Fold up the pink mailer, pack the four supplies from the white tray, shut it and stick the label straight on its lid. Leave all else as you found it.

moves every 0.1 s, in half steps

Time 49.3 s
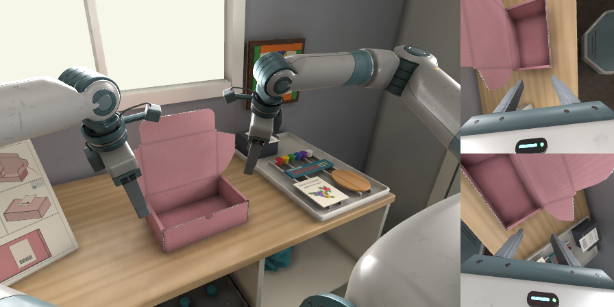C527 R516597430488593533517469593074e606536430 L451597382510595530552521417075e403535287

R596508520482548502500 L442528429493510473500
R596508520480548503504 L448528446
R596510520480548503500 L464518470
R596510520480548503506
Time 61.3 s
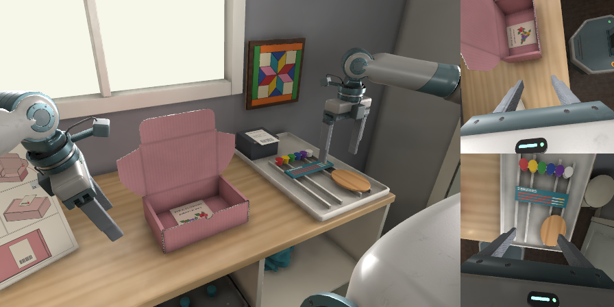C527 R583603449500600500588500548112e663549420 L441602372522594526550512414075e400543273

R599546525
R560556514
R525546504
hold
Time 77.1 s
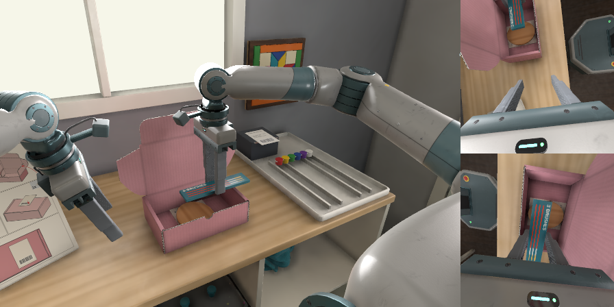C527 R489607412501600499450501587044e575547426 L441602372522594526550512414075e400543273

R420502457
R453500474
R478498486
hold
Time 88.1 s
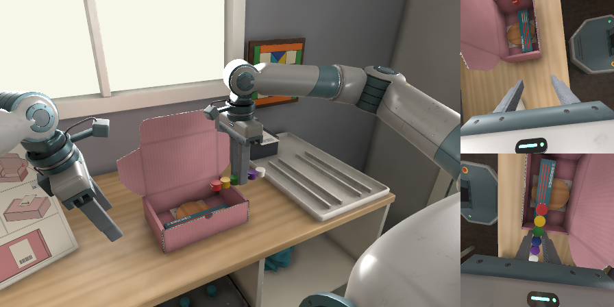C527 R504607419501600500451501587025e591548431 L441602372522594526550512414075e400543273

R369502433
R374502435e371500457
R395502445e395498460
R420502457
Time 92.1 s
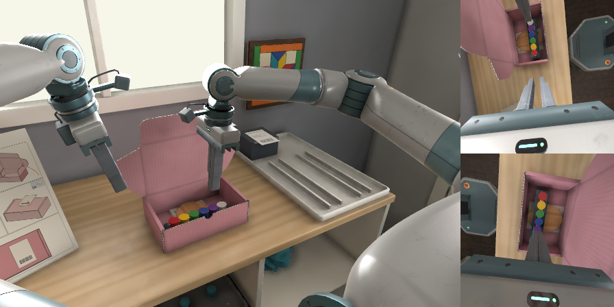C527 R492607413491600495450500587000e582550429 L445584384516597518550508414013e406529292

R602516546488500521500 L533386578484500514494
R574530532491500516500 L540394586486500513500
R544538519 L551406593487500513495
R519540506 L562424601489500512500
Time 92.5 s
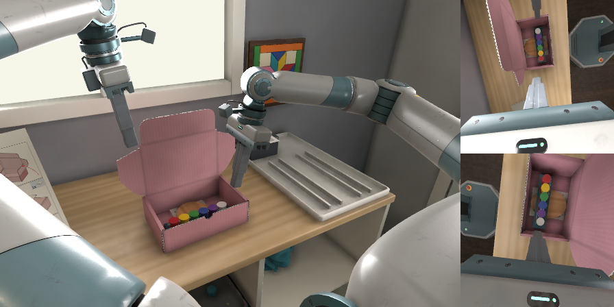C527 R505611419482598490450500587000e601557433 L450567397509599509550504413000e418517310

R507536502 L570444605489500512500e612454635
R502530499 L577460609491500510500e618466635
R502526499 L584470611492500509500e625478633
L587480612492500509500e633492630
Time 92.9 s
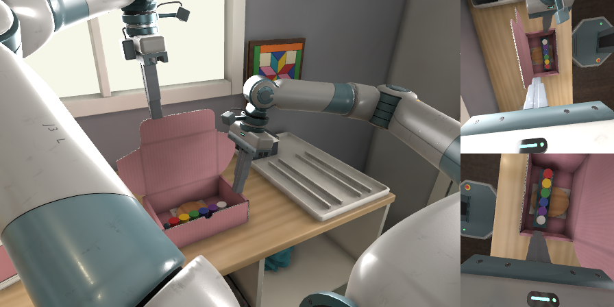C527 R506615420481598490450500587000e603559434 L461559413504600503549501413000e435510331

L584492609494500508500e635506623
L566510588
L548524560
L525524531
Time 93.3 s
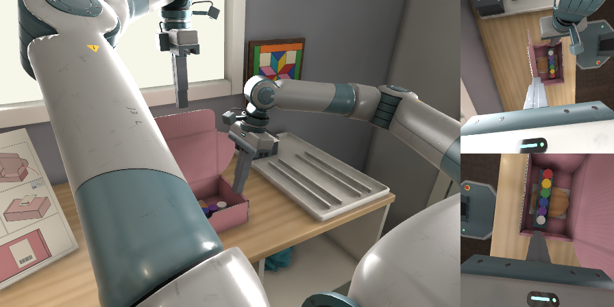C527 R506615420480598489450499587000e603560434 L472559427501600500549499413000e453511347

hold
hold
hold
hold
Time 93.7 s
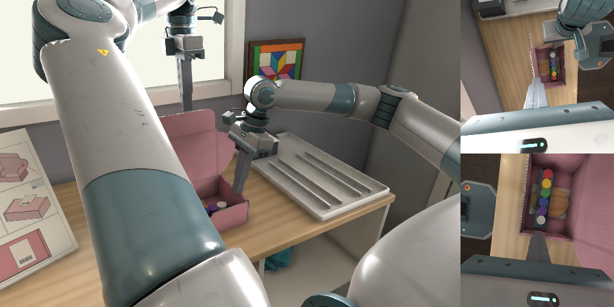C527 R506615420481598489450499587000e603560434 L474562430500600501549500413000e454512349

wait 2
L496502506
L493506511
L491514510498498501500
L494520502
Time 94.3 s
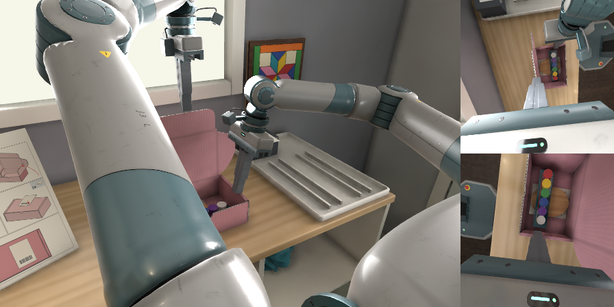C527 R506615420481598489450499587000e603560434 L474562431500600500549500413000e455513350

L508520480503498503500
L523518456508500504500
L534520438513500506500e443476443
L538528430513500508500e443476439
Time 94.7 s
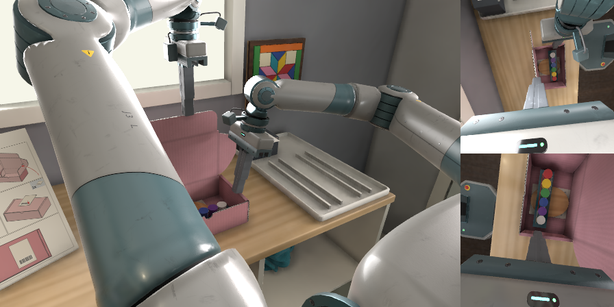C527 R506615420480598490450499587000e603560434 L476564427498600504550504414000e449512345

L535536435513500508500e452480445
L531544443513500508500e459488453
L526550453516500509500e465492459
L522556459518500509500e469494464
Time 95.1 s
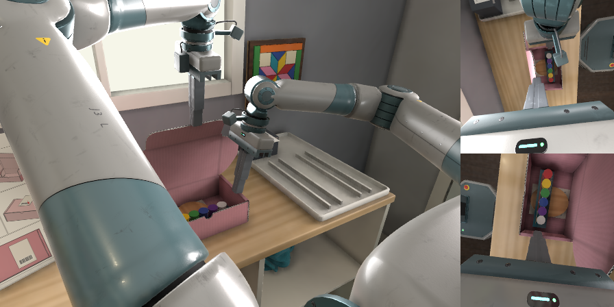C527 R506615420480598490450499587000e603560434 L481567417493599513550515415000e443507336

L517562469518502511500
L514560474520502510500
L509562484521500512500
L504564492521500512500
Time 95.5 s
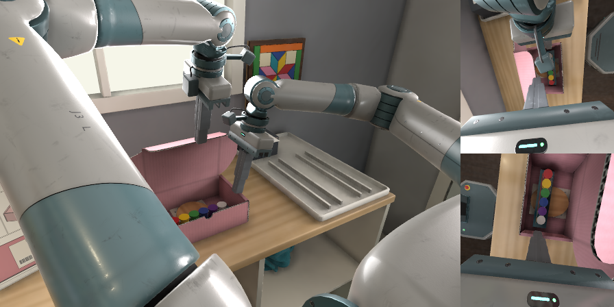C527 R506615420481598490450499587000e603560434 L484576413487596524548527417000e439507331

L498564501521500512500
L496558506521500512500
L496544506
L497518503508500506500
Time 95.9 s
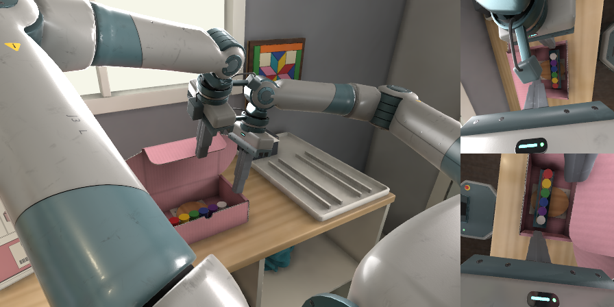C527 R506615420481598489450499587000e603560434 L483585414481592534546539420000e437509331

L498470501e506484492
L498424501e511466482
L487390500499500498500e508458468
R502516499 L472380497498500494510
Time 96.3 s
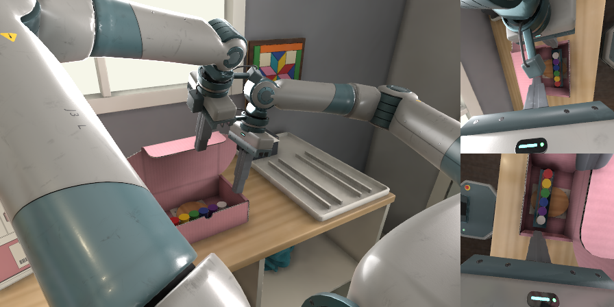C527 R506615420481598489450500587000e603560434 L483578414480591535546541421000e438505329

R502496499 L441402488494502487500
R502470499501500497510 L411432480489504480511
R504434505501500497507 L389464472487504473500e425542441
R506398511500500500504 L377482468485504469508e421554442
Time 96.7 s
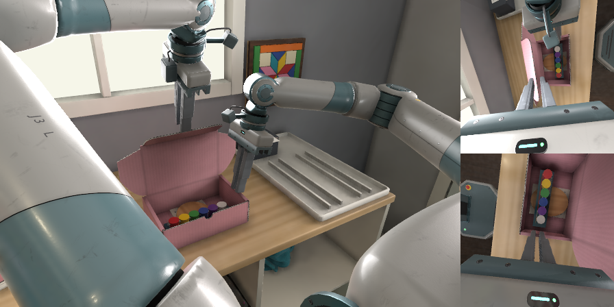C527 R506612420482598489450500587006e602558433 L471565412488594531548533418017e431505320

R510380524501500502500 L373490463485504469500e428558449
R517380538501498504518 L374494465485504469507e435560457
R522386554 L372502465483504470500e445560468
R525388561502500506510 L376510470483504470504e455558479
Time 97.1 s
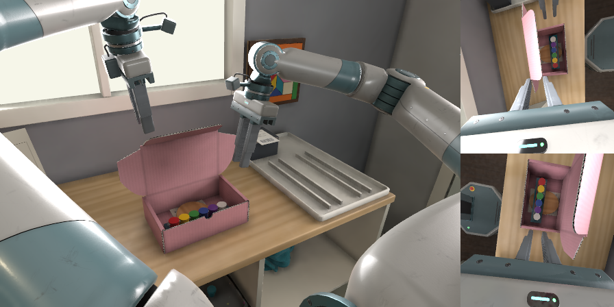C527 R508594425480597490450499587024e604548433 L452564407505597523550517415032e420514312

R524392566 L389536479485504474500e463562491
R518398572502500506500 L408560491489504480500e471562501
R497420584 L437574500494502487500e478558510
R478450592 L465572508e485546511
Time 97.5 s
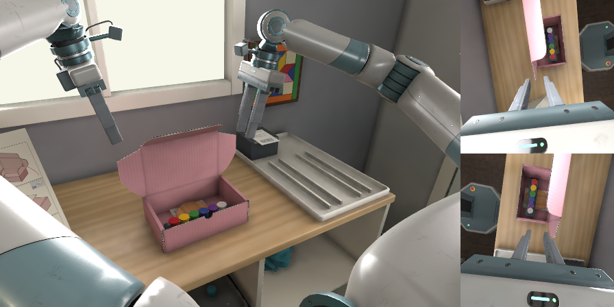C527 R510578437478597490450497587034e605541431 L436571405519597516550504413036e415523311

R471484577 L484552508
R479508556502500499503
R489516529
hold
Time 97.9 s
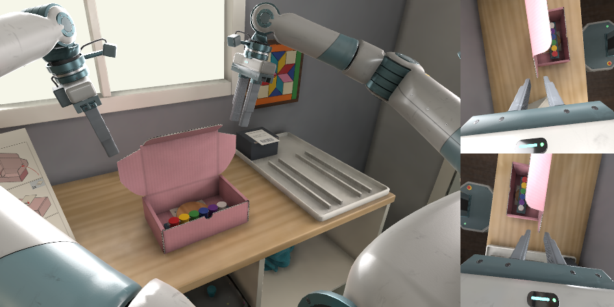C527 R506577447478597490450497586037e599540431 L434578406520597515550503413036e414527311

hold
hold
hold
hold
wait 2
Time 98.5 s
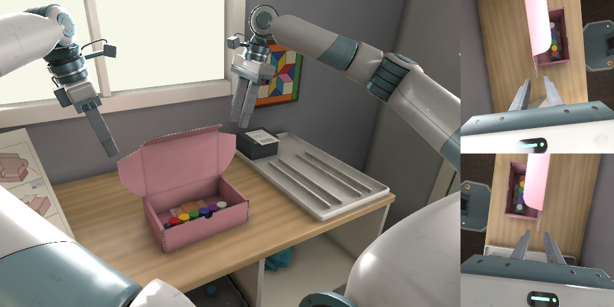C527 R506578447478597491450497586037e598541431 L434578406520597515550504413036e414527311

R494528496498500501500 L510528503
R487558494498500501493 L517556507497500499494
R483580493 L520578510
R481582494500500500495e492542507 L521580512497500499494e498534518
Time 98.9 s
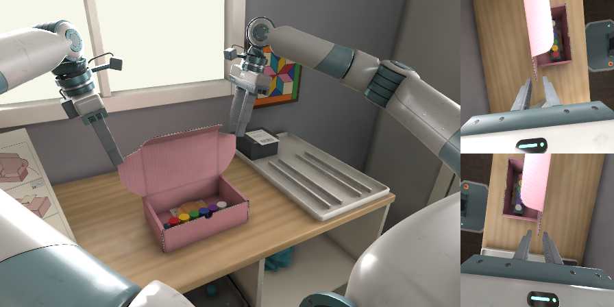C527 R504586447478597490450498586024e598545431 L436586407520597514550502413023e413530312

R487562492 L517560507500500500500
R493536492500500500500 L511538502
R498516494
hold
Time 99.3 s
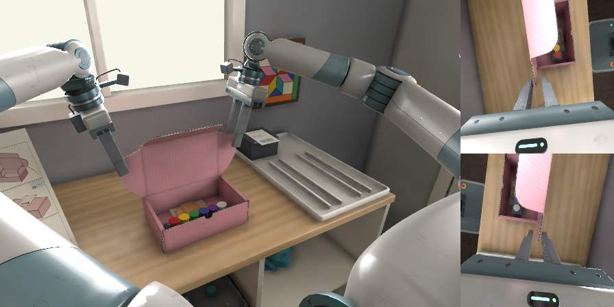C527 R503592446478597490450498586024e597548432 L437592408520597514550503413024e412532313

hold
R502500499500500500476 L502500499500500500476
hold
hold
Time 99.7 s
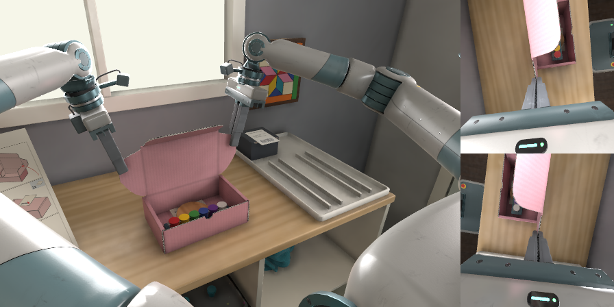C527 R503593446478597490450498586002e597548432 L437593408520597514550502413002e412533313

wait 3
L501498497500498500500
R504498494500510500500 L504498494500490500500
R506500492501520502500 L508500491500480500500
R507500485501534502500 L511500488502468499500
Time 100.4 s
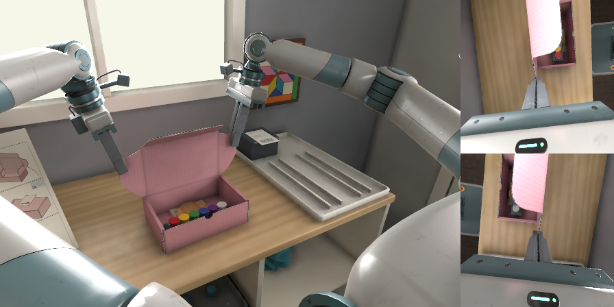C527 R503593445477597491455497589002e598548432 L437593407519597516555503417002e412532312

R509500482501542502500 L514500485502458499500
R507502478499548503500 L516500484502452499500
R507502478499550503500 L518502483501450497500e497484478
R507502477499550503500 L518502483501448497500
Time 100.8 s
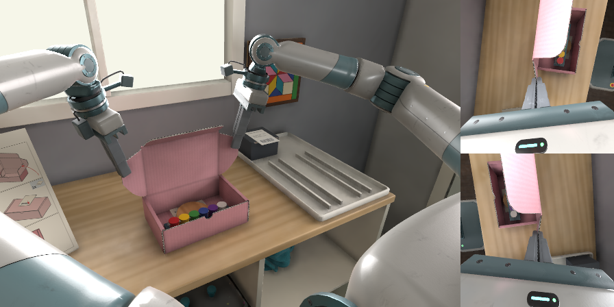C527 R504593443474597498479496598002e603548432 L439593405514597522574504433002e411531307

R505502477499552503500 L520502485501448497500
R502502476499552503500e510488499 L521502487499448498500
R502502476499552503500 L521502488499448498500
R500502477499552503500 L521502488499448498500
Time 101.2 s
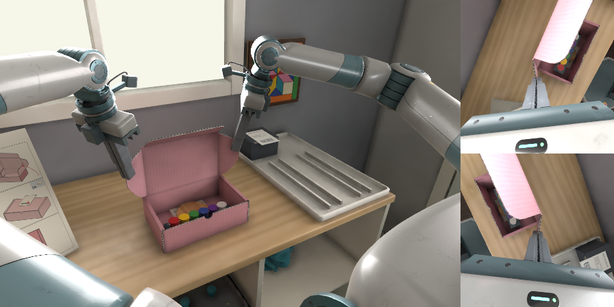C527 R504593439473596506507496600002e605546432 L442593403508596526590504456002e411527304

R499502477499550503500 L522502490499448498500
R496502476499550503500 L523502492499448498500
R496502476499550503500 L523502492499448498500e516472509
R494502477499552503500 L523502494499448498500e517470513
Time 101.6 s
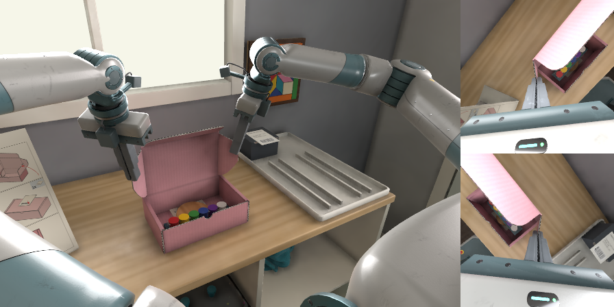C527 R504593436475596513534497594002e605544432 L446593402501596529598504483002e412524303

R494502477499552503500 L524502496499448498500e521470518
R492502477499552503500 L524502496499448496500e520474523
R491502480499550503500 L523502499501448496500e524474526
R489502480499550503500 L523502500501448496500
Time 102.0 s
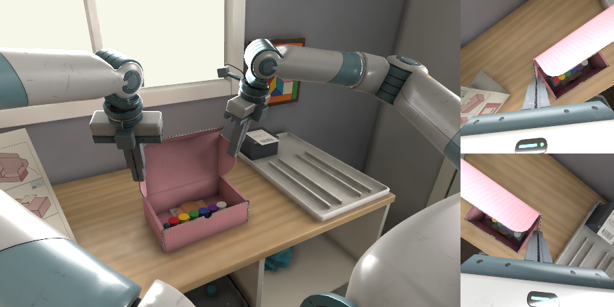C527 R502594433477595519559498581002e601542431 L449594402494595530599503510002e415519305

R487502481499550503500 L522502501501448496500
R487502481499550504500 L522502503501448496500
R486502484499552504500e463484491 L522502503501448496500
R486502484499552504500 L521502506501448496500
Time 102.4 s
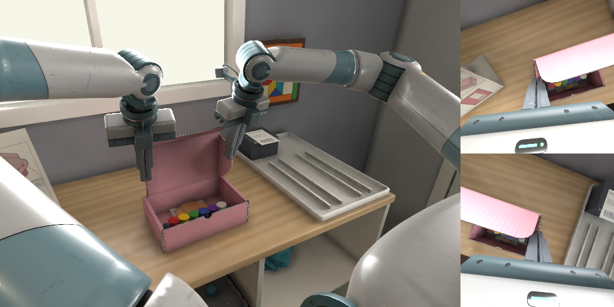C527 R500594430482595525578499562002e596540430 L452594402487595529593501537002e419515309

R487504486501548504500 L520504504501450497500
R494510481511536509500 L518510496511464502500
R504518475522520516500 L518520483522478509500e509484497
R513528470534508520500 L516528473531490517500
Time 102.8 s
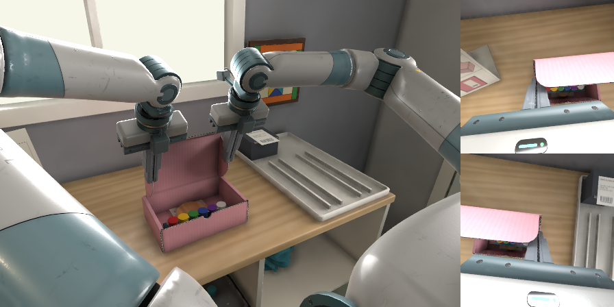C527 R499595427481592535589501546002e592537429 L455595402478591535584500554002e422511312

R519532468537502523500 L518534466536496519500
R519536470539500523500 L516536467537498521500
R517534475535500522500 L516534471534500520500
R513526481523500513500 L514526478522500514500
